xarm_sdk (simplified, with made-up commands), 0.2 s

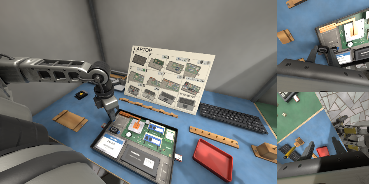R 289 -290 196, 0 0 -100, -98 18 0, 59. L 287 308 60, 0 1 -100, -38 -93 -1, 35. Base. Head 33 39. Camera 112 47 424, 65 42 -63, 54 -84 0
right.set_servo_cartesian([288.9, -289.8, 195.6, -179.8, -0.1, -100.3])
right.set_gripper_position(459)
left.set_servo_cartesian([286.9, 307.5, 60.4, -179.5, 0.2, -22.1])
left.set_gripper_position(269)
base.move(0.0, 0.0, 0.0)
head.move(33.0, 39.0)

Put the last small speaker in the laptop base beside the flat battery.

right.set_servo_cartesian([289.0, -289.9, 195.5, -179.8, 0.0, -100.3])
left.set_servo_cartesian([290.5, 253.9, 60.5, -180.1, 0.0, -32.6])
left.set_gripper_position(0)
